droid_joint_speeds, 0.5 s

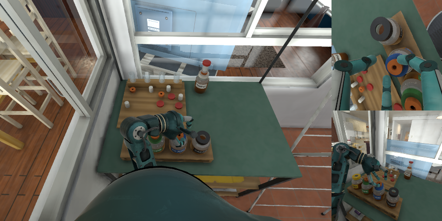R joints -11 5 138 -70 -101 -143, 385 -114 193, 17 -45 -88, -31 82 -48, 48, tips 0 -32 152, 28 16 153, -28 16 153. Torso joints 657. Base. Head -8 55. Camera 101 -10 761, 57 -8 -82, -14 -99 0

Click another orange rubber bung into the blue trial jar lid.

[-0.01, -0.01, 0.00, -0.01, 0.00, 0.02, 0.84, 0.000, 0.024, -0.002, -0.023, -0.013, -0.004, 0.024, -0.014, -0.004, 0.000, 0.000, 0.000, 0.000, 0.00, 0.00]
